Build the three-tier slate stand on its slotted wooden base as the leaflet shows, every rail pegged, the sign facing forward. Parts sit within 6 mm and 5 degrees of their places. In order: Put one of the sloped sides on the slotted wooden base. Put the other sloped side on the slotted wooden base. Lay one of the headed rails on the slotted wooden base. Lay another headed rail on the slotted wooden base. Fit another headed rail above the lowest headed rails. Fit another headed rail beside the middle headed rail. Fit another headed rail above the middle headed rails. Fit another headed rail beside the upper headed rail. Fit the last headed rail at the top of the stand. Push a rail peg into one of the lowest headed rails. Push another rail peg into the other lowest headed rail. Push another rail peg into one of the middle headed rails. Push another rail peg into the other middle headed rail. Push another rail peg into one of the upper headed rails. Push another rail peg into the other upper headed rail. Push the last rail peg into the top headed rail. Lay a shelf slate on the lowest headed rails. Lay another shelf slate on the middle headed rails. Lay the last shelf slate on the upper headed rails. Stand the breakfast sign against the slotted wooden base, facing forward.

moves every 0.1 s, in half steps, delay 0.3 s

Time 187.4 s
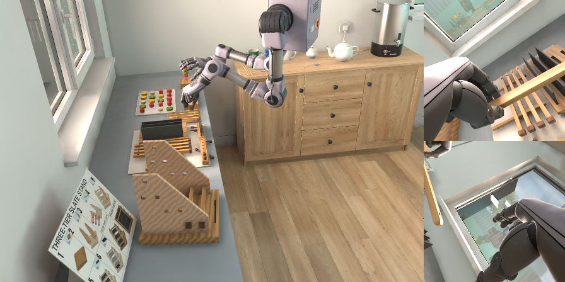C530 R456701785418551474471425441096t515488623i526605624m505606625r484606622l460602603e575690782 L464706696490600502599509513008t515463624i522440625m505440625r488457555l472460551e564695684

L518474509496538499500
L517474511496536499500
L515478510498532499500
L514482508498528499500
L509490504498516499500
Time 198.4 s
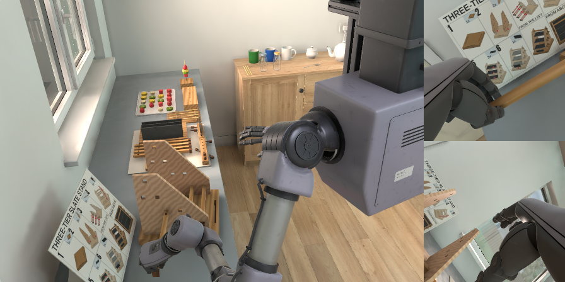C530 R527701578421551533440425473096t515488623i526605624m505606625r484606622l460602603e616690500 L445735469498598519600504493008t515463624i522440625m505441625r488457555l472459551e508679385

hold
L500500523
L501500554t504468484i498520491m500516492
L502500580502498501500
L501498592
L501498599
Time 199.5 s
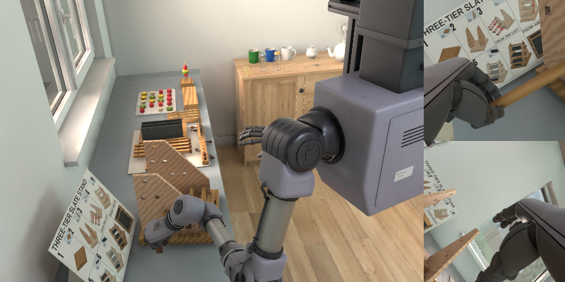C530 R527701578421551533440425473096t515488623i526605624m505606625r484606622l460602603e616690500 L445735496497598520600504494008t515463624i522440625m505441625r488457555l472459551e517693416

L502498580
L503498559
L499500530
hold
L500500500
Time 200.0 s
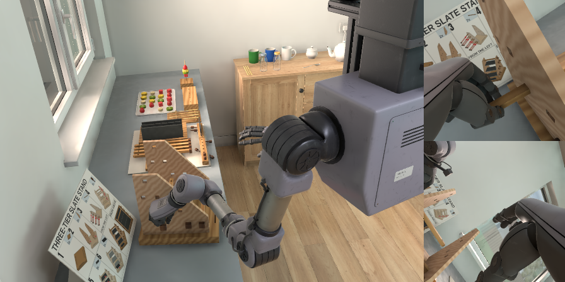C530 R527701578421551533440425473096t515488623i526605624m505606625r484606622l460602603e616690500 L446735521498598520600503493008t515463624i522440625m505441625r488457555l472459551e519693443

hold
hold
L500500506
L499500513
L500500517
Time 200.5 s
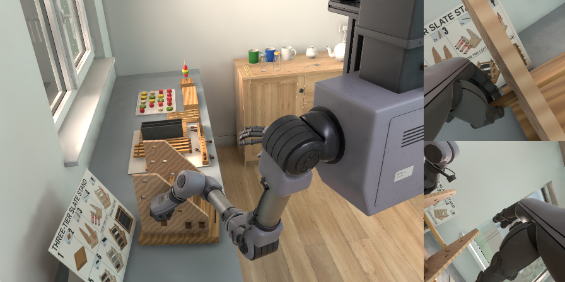C530 R527701578421551533440425473096t515488623i526605624m505606625r484606622l460602603e616690500 L446735525498598520600503493008t515463624i522440625m505441625r488457555l472459551e519692447

L500500517
L500500517
L501498515
hold
hold
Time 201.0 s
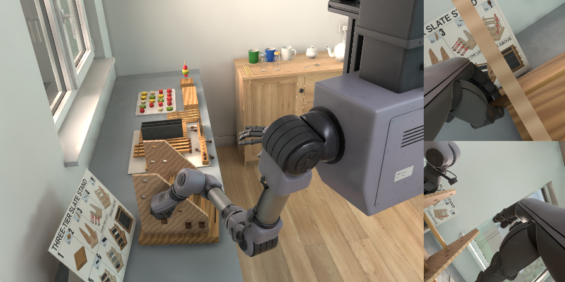C530 R527701578421551533440425473096t515488623i526605624m505606625r484606622l460602603e616690500 L446735528498598520600503493008t515463624i522440625m505441625r488457555l472459551e519691450

hold
L500500500t502483494i499510496m500508497
Lt500499500i500501500m500501500
Lt500501500i500499500m500499500
hold
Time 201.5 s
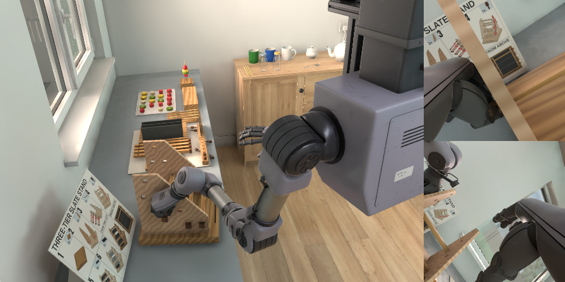C530 R527701578421551533440425473096t515488623i526605624m505606625r484606622l460602603e616690500 L446735530498598520600503493008t515463624i522440625m505441625r488457555l472459551e519691452

Lt500500499i500499499m500499499
Li500499500m500499500
Lt500504500i500495500m500495500r500500501
Lt500510500i501491501m500492500r500502505l500502504
Lt500511500i501490500m500491500r500503506l500501504
Lt500507500i501494500m500495500r500503507l500501504
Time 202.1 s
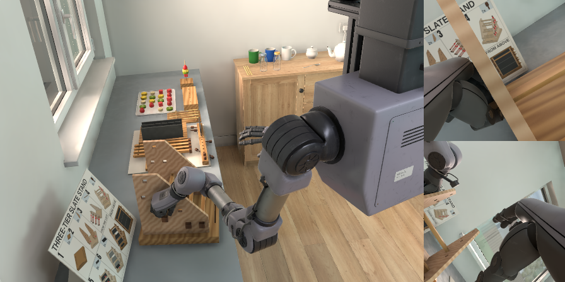C530 R527701578421551533440425473096t515488623i526605624m505606625r484606622l460602603e616690500 L446735530498598520600503493013t515466624i522438625m505439625r488457555l472459551e519691452

Li500498500r500501506l500501504
Ll500501504
Ll500501504
hold
L500500489498500499500r500500501
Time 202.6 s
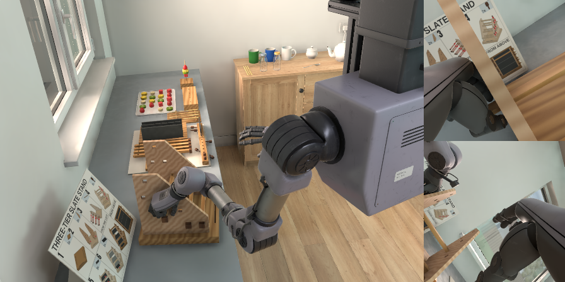C530 R527701578421551533440425473096t515488623i526605624m505606625r484606622l460602603e616690500 L446735530498598520600503493033t515477624i523428625m505430625r489461563l473461556e519691452

L499502470496496499500
L500502451493494497500
L501502442493494497500i500501500
L512502453494494498500
L530502473496496499500
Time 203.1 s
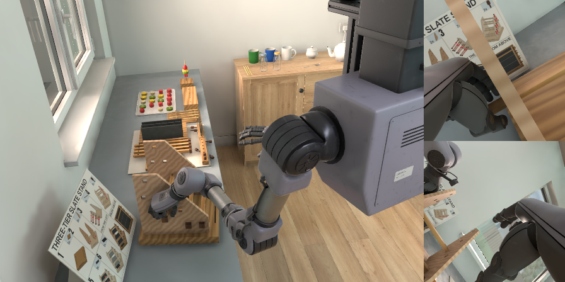C530 R527701578421551533440425473096t515488623i526605624m505606625r484606622l460602603e616690500 L446735527499598519600502494033t515477624i523428625m505430625r489460566l473462560e519691450

L534502500
L522502526
L505498538
L499498536
L500500528
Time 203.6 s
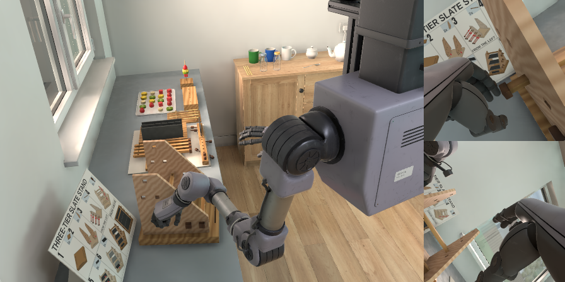C530 R527701578421551532440425473096t515488623i526605624m505606625r484606622l460602603e616690500 L451736518500599514600501498032t515477624i523429625m505430625r489460566l473462560e523693444

L502500522
L500500517
hold
hold
hold
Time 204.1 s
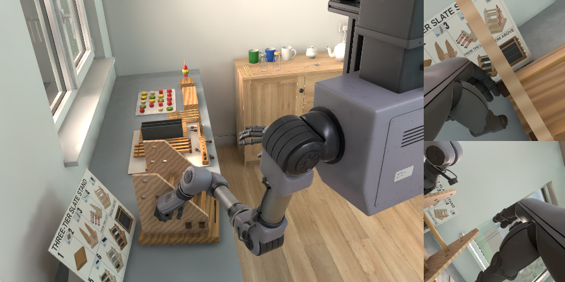C530 R527701578421551533440425473096t515488623i526605624m505606625r484606622l460602603e616690500 L451735526500599514600501498032t515477624i523429625m505430625r489460566l473462560e523691451

L501490481
L500476460
L503458441500498500500
L509442433500492500500
L522450425498482499500
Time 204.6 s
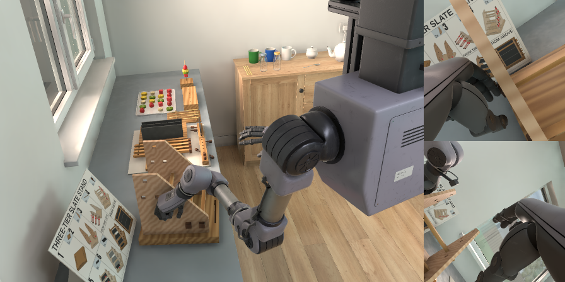C530 R527701578421551533440425473096t515488623i526605624m505606625r484606622l460602603e616690500 L451735526500599514600501499032t515477624i523429625m505430625r489460566l473462560e524692451

L537466415498472499500
L547478411500468500500
L548480409501466498500
L547480411499464497500
L545478410498464499500
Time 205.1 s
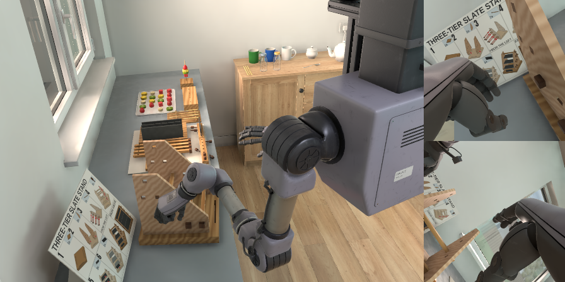C530 R527701578421551532440425473096t515488623i526605624m505606625r484606622l460602603e616690500 L456723507498599514599501510032t515477624i523429625m505430625r489460566l473462560e528695438

L546480413498466499500
L543482416498468499500
L536484433498474499500
L524490454498480499500
L514496475
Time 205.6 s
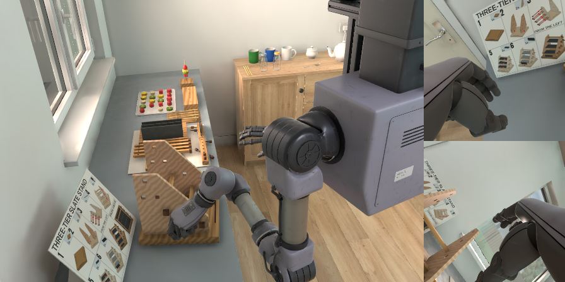C530 R527701578421551532440425473096t515488623i526605624m505606625r484606622l460602603e616690500 L468717483494599513591500540032t515477624i523429625m505430625r489460566l473462560e540696425

L503498493500496500500
L500500500
hold
hold
B502498501
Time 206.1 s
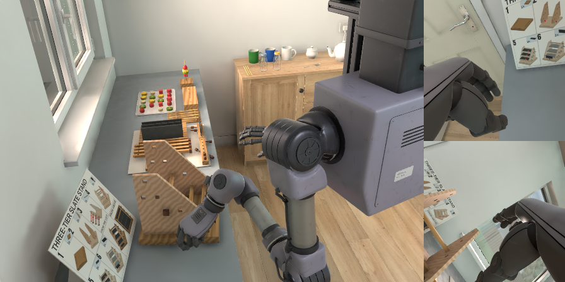C530 R527701578421551532440425473096t515488623i526605624m505606625r484606622l460602603e616690500 L474715472492599512585500553032t515477624i523429625m505430625r489460566l473462560e546695419

B505495502
B509492503
B513489505
B517486506
B520483508
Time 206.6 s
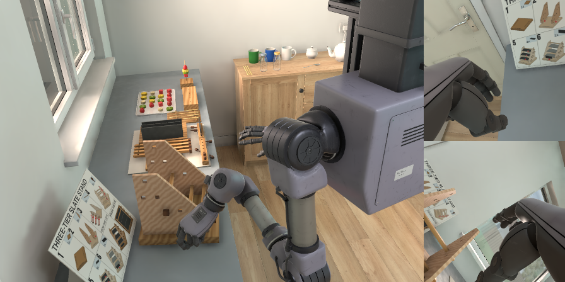C530 R527701579420551532440425473096t515488623i526605624m505606625r484606622l460602603e616690501 L474715473492599512584500554032t515477624i523429625m505430625r489460566l473462560e546695420

B523480509
B526477510
B530473511
B533471512
B536469514
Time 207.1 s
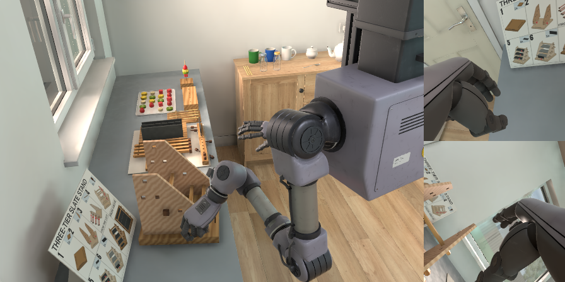C530 R526701590420551530441425471096t515488623i526605624m505606625r484606622l460602603e618690513 L477715483492599512583500556032t515477624i523429625m505430625r489460566l473462560e550695431

B540466515
B543463516
B545461517
B546460518
B548459519
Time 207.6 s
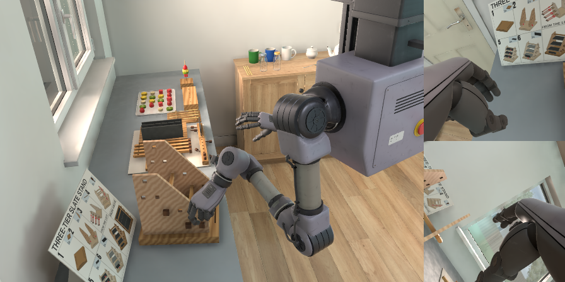C530 R526701609418551527442425469096t515488623i526605624m505606625r484606622l460602603e620690538 L480715500491599511580500560032t515477624i523429625m505430625r489460566l473462560e556695452

B551457519
B553455520
B555453520
B556452521
B556452521
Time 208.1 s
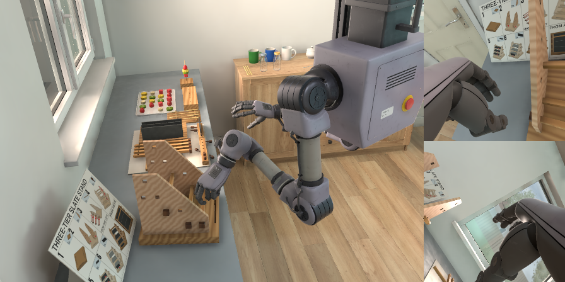C530 R523701636417551521445425465096t515488623i526605624m505606625r484606622l460602603e622690572 L485715524491599511576500565032t515477624i523429625m505430625r489460566l473462560e564695482

B557452522
B559450522
B560450522
B558451522
B559450523
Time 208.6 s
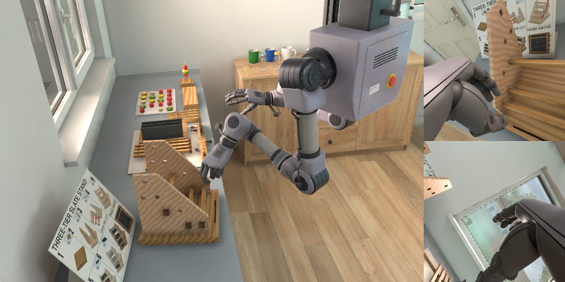C530 R516701672415551514448425460096t515488623i526605624m505606625r484606622l460602603e621690612 L488715557490599510570500571032t515477624i523429625m505430625r489460566l473462560e570695518

B557451522
B557451521
B556452521
B556452521
B555453521
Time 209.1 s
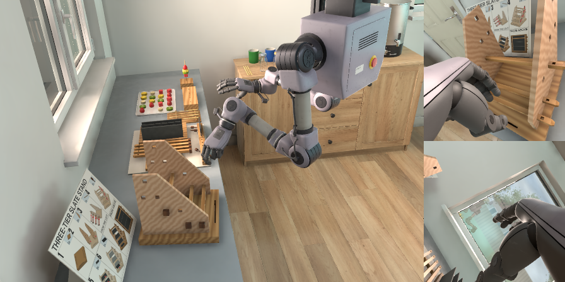C530 R507701705414551507451425456096t515488623i526605624m505606625r484606622l460602603e616690654 L488715589489599509564500577032t515477624i523429625m505430625r489460566l473462560e573695556

B553455520
B551457519
B549459518
B546460518
B544462517
